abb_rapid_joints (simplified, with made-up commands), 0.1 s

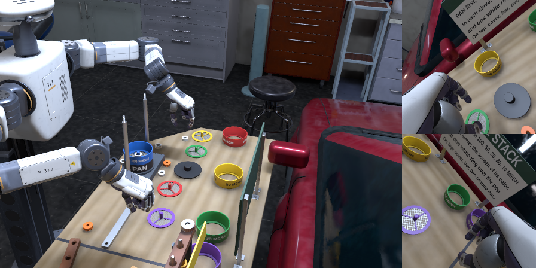R joints 84 82 -86 120 71 -57 32, 502 -341 154, 0 0 -100, 98 21 0, 11, tips 15 28 125, 15 66 125, 6 43 74, -10 40 66, -21 39 60. L joints 83 43 -80 117 53 -81 66, 543 111 167, 0 0 -100, -99 15 0, 22, tips 15 -22 124, 15 -73 126, 6 -44 74, -10 -40 66, -21 -38 59. Torso joints 686. Base. Camera 766 -1144 917, -10 84 -53, 99 14 3
T_ROB_R: MoveAbsJ [84.5,81.9,-85.5,119.7,70.6,-56.7,31.6], v10, fine, tool0;
T_ROB_R: g_MoveTo 11.1;
T_ROB_R: Set_thumb [14.7,28.3,124.7];
T_ROB_R: Set_index [15.2,65.7,125.2];
T_ROB_R: Set_middle [6.0,43.0,74.2];
T_ROB_R: Set_ring [-9.7,39.9,65.7];
T_ROB_R: Set_little [-21.3,39.2,59.6];
T_ROB_L: MoveAbsJ [82.6,42.6,-80.4,116.8,53.5,-80.6,66.1], v10, fine, tool0;
T_ROB_L: g_MoveTo 21.5;
T_ROB_L: Set_thumb [15.5,-21.6,124.1];
T_ROB_L: Set_index [15.0,-72.6,125.7];
T_ROB_L: Set_middle [5.9,-43.6,74.1];
T_ROB_L: Set_ring [-10.0,-40.4,66.0];
T_ROB_L: Set_little [-21.3,-38.5,59.2];
Set_torso [686.1];
Set_base [0.0,0.0,0.0];

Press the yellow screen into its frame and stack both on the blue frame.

T_ROB_R: MoveAbsJ [84.7,81.8,-85.4,119.7,70.9,-57.0,31.5], v10, fine, tool0;
T_ROB_R: Set_thumb [14.7,27.8,124.7];
T_ROB_R: Set_index [15.8,66.2,125.0];
T_ROB_R: Set_middle [5.9,43.2,74.5];
T_ROB_R: Set_ring [-9.8,39.6,65.5];
T_ROB_R: Set_little [-20.8,39.1,59.2];
T_ROB_L: MoveAbsJ [80.1,49.5,-80.7,115.8,52.9,-74.9,61.3], v400, fine, tool0;
T_ROB_L: g_MoveTo 21.8;
T_ROB_L: Set_thumb [15.6,-20.9,124.2];
T_ROB_L: Set_index [14.8,-72.7,125.7];
T_ROB_L: Set_middle [5.7,-43.9,73.9];
T_ROB_L: Set_ring [-10.1,-40.3,65.4];
T_ROB_L: Set_little [-21.3,-39.3,59.1];
Set_torso [684.1];
